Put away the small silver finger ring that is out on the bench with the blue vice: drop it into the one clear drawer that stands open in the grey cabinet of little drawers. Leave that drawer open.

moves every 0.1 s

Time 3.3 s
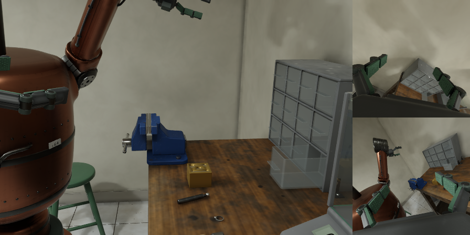C517 R437526383550507586582527450138e354589348 L525491569596529502513464408138e456472480

L500500500500500500460
L499503495501501500460
L498508486501503500460
L496515473503507501460
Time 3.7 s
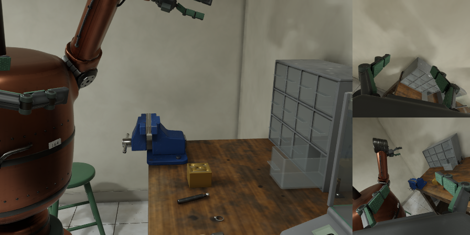C517 R437526383550507586582527450138e354589348 L524492566596529501512465407121e455472479

L495522459504510502460
L493528449505513502460
L493532443506514503460
L492533441506515503460
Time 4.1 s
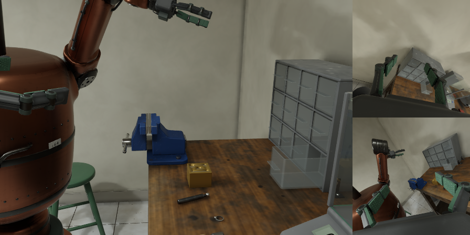C517 R437526383550507586582527450138e354589348 L522502549594532489499471404085e452476471

L492533440506515503460
L492533441506515503464
L492533440506515503500
L492534441506515503500
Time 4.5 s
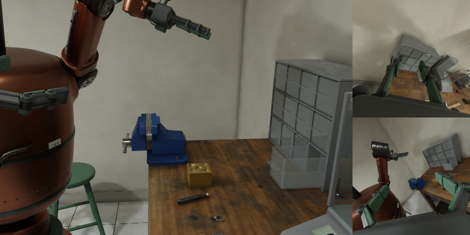C517 R437526383550507586582527450138e354589348 L520513529590536476483478404049e447483460

L492534440506515503500
L492534441506515503500
L492533441506515502500
L491533441506515502500
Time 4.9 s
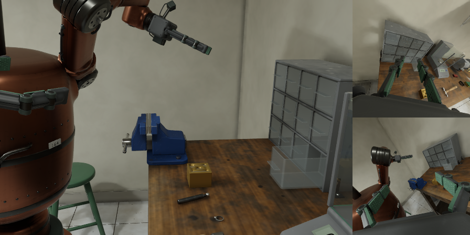C517 R437526383550507586582527450138e354589348 L517525508584540464468484407044e441493449

L491534440506515503500e467524475
L492533441506515503500e463519479
L491533441506515503500e463522480
L491533441506515503500e468531479
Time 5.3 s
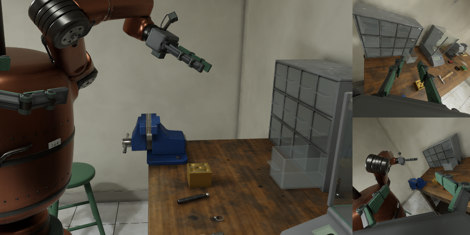C517 R437526383550507586582527450138e354589348 L515536488576545454453490412044e430502441

L492534441506515503500e466525483
L492533441506515503500e460513489
R499499501 L491532442506515502500e457499497
L490533442506515502500e457492501
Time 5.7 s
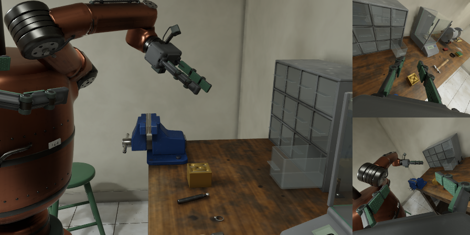C517 R437526383550507586582527450138e354589348 L512547468566551445439494421044e417508436

L492533441506515502500e462486505
L492534441506514503500e469485508
L493533441506514503500e475492504
L494535442506513502500e483508498
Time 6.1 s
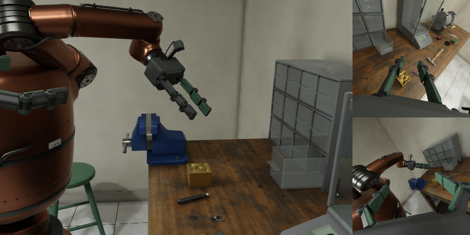C517 R437526383550507586582527450138e354589348 L510559448555557439427497432044e405505438

L497537444506513502500e492513495
L501541446505511502500e499515494
L504543448504510502500e505512495
L508546451503507501500e509515494
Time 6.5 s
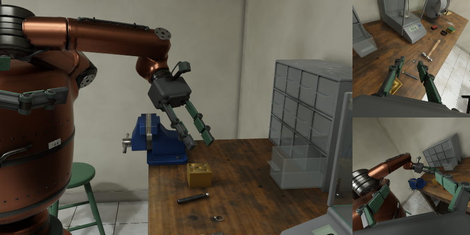C517 R437526383550507586582527450138e354589348 L510573429546562436419500442044e404509436

L511548454502506501500e515517493
L514548459e517521492
L516546464500502500500e518523492
L515539472500501500500e515521493
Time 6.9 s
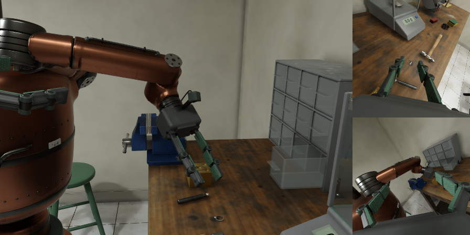C517 R437526383550507586582527450138e354589348 L514589415542563435416500446044e408516434

L512529481e514517495
L508516490e507510497
Le505504499
hold
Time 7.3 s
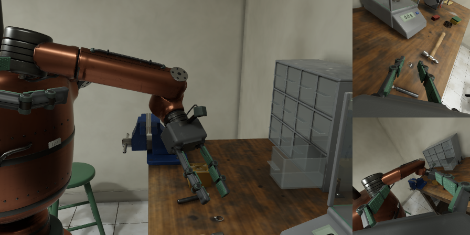C517 R437526383550507586582527450138e354589349 L517595411542563435416500446044e412520432

hold
L500500500
hold
L500501499
L503508496
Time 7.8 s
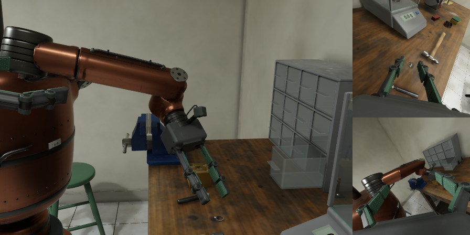C517 R437526383550507586582527450138e354589348 L517595411542563435416500446044e412520432

L506515492
L508520489
L507520489
L505517491
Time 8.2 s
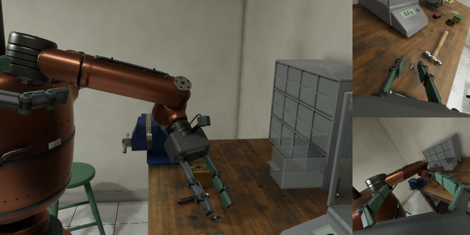C517 R437526383550507586582527450138e354589348 L519601408542563435416500446044e415523432

L503512495
L502507498
L500504500
hold
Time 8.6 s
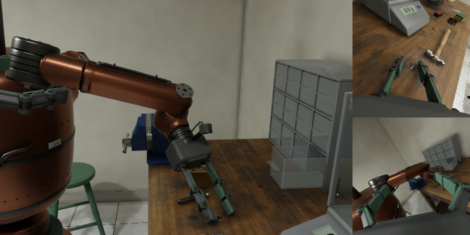C517 R437526383550507586582527450138e354589348 L520604407542563435416500446044e416525431

hold
L500501500500500500460
L500501500500500500490
L500501500500500500490
L500501500500500500460
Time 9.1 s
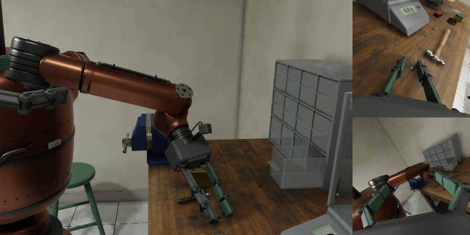C517 R437526383550507586582527450138e354589348 L520604407542563434416500446034e416526431

hold
hold
hold
hold
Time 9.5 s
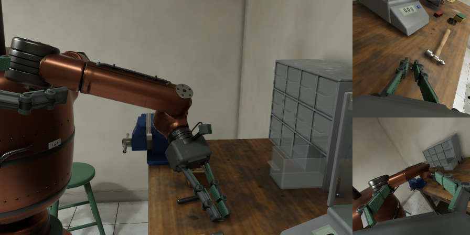C517 R437526383550507586582527450138e354589348 L520604407542563434416500446018e415526431

hold
hold
hold
hold
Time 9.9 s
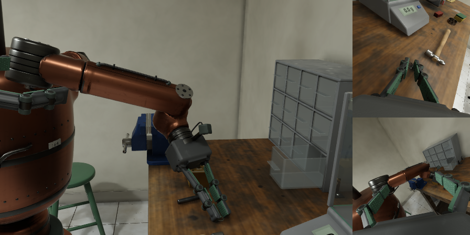C517 R437526383550507586582527450138e354589348 L520604407542563434416500446017e415526431

L501491501
L503480503500498500500
L513467509500492500500
L522460517500486500500
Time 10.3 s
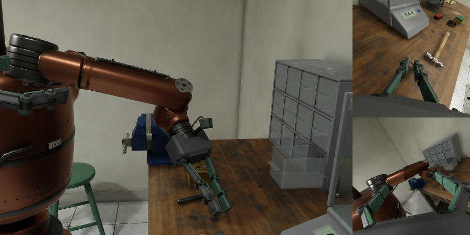C517 R437526383550507586582527450138e354589348 L521599407544563436417500444017e414523432

L531458524500481500500
L537459528500479500500
L540464530500477499500
L542469531500477499500
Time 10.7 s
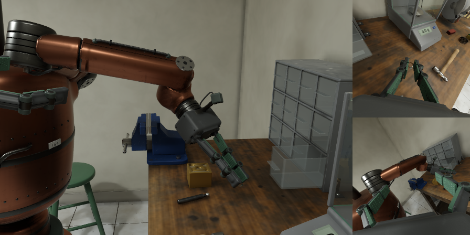C517 R437526383550507586582527450138e354589348 L533586416557563447432500427017e414516434

L544475533500476499500e512489504
L547480534500476499500e519491504
L548485535500476499500
L549488536500476499500
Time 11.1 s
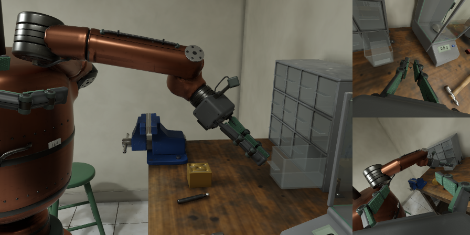C517 R437526383550507586582527450138e354589349 L548578427569563464454500411017e420513435

L549489536500476499500
L550490536500476499500
L549493535500477498500
L548499533500478498500
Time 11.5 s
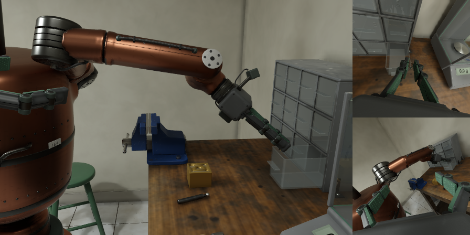C517 R437526383550507586582527450138e354589349 L565575439576563484480500402017e430516435

L541510527500483498500e531531499
L532521519500488499500e527529500
L523532512500493499500e523525501
L516536506
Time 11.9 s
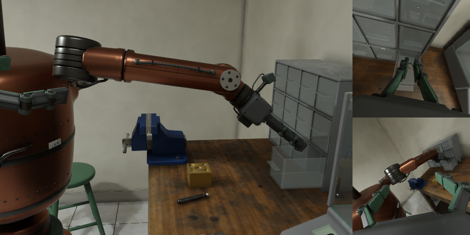C517 R437526383550507586582527450138e354589348 L577580447578562497497500400017e440526435

L511533503
L507525501e509517500
L503515501e504514499
Le501509499
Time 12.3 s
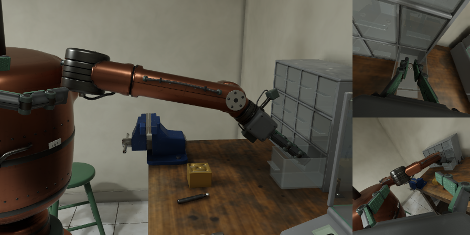C517 R437526383550507586582527450138e354589348 L580589447579561498498500400017e444532435

L500502500
hold
hold
hold
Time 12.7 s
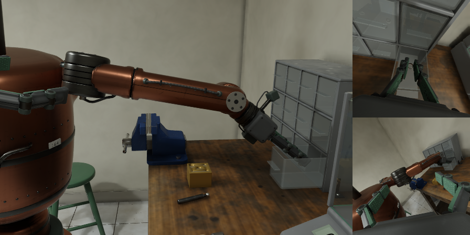C517 R437526383550507586582527450138e354589348 L580590447579562498498500400017e444533435

L500500500500500500510
hold
L500499501
hold
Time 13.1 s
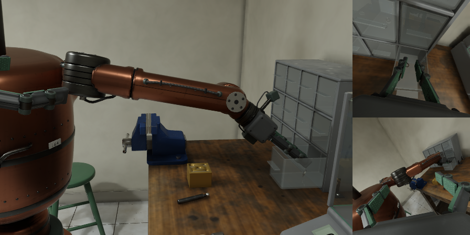C517 R437526383550507586582527450138e354589348 L580590447579562498498500400027e444533435

L498494501
L495486500
L491474499
L486463499e483481498
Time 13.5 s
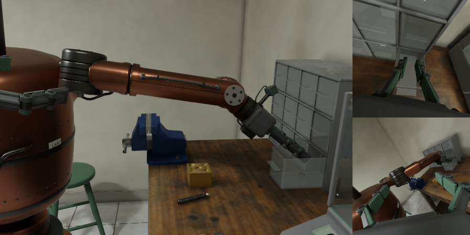C517 R437526383550507586582527450138e354589348 L579585447579561498498500400027e442531435

L479456500e475477497
L470453500e467476496
L462457501500500499500e461480495
L459461501e457482495
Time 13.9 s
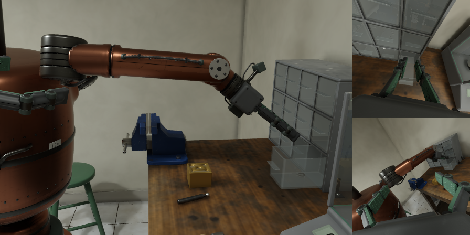C517 R437526383550507586582527450138e354589348 L568570447579561498497500400027e432524434

L463469502500500499540e461486497
L472477502500500499540
L483488501500499500540
L492495500500499500540
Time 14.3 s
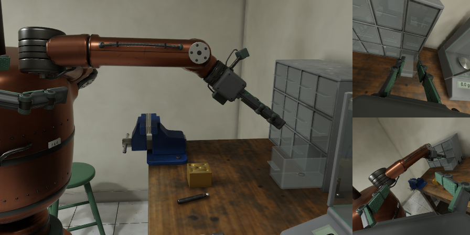C517 R437526383550507586582527450138e354589349 L559563447580560498498500400044e421520433

L497498500500500500540
L499499501500500500532
hold
hold
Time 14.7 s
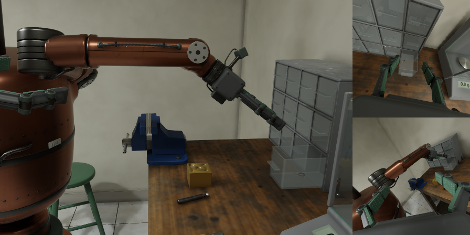C517 R437526383550507586582527450138e354589349 L559562447580560498498500400079e421520433

L500500500
hold
hold
hold
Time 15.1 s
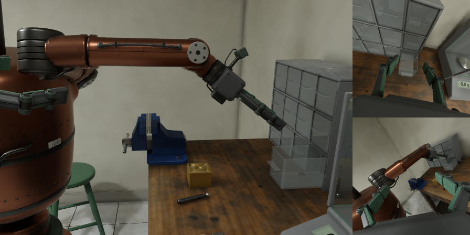C517 R437526383550507586582527450138e354589349 L559562447580560498498500400080e421520433

hold
hold
hold
hold
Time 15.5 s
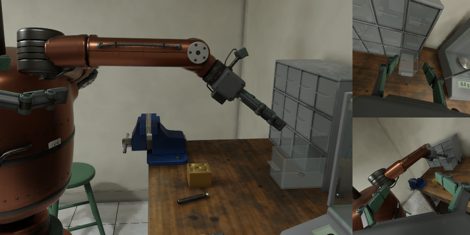C517 R437526383550507586582527450138e354589349 L559562447580560498498500400080e421520433

done
